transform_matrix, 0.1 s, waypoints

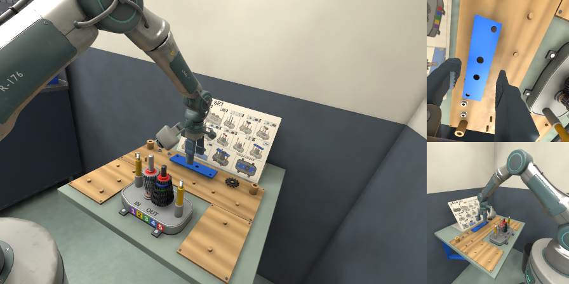R 552 -309 70, -1 0 -100, -93 37 1, 68. Base. Camera -104 -390 503, 89 0 -45, 8 -98 16
matrix: -0.366 -0.930 -0.009 0.552 -0.930 0.366 -0.001 -0.309 0.004 0.008 -1.000 0.070; gripper: 0.068
base: 0.000 0.000 0.000

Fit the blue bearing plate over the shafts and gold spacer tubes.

matrix: -0.367 -0.930 -0.010 0.571 -0.930 0.367 -0.003 -0.308 0.007 0.009 -1.000 0.048
base: 0.000 0.000 0.001
